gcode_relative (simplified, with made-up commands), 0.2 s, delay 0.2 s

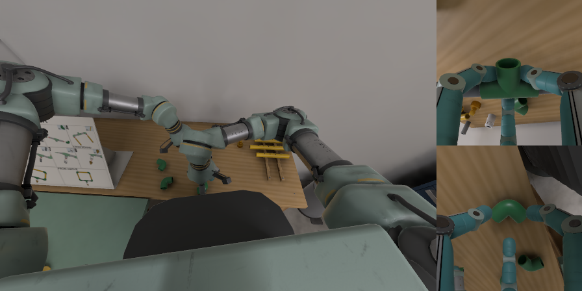R 325 19 75, 0 1 -100, -43 90 1, 47, tips 0 -32 147, 27 16 147, -27 15 147. L 491 59 64, -2 -30 -95, 31 90 -29, 30, tips 0 21 145, 17 -12 145, -23 -15 146. Base. Head -7 53. Camera 101 -8 600, 60 -7 -80, -12 -99 0

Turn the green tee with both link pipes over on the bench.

T1 G91 G1 X0.0 Y0.0 Z0.0 A0.0 B0.0 C0.0 S47.2
T2 G91 G1 X0.3 Y3.1 Z-5.9 A3.9 B0.5 C6.9 S14.7
